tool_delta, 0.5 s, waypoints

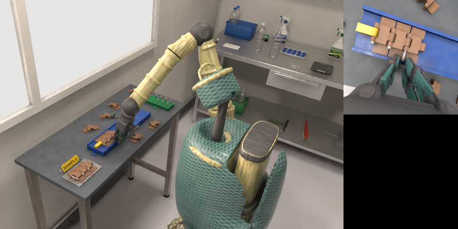R -186 1050 1332, -27 95 14, 48 0 88, 18. Base. Camera 1100, 5 55 83, 100 -9 0

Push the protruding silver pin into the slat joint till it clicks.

R496500498500484500500 B500500500
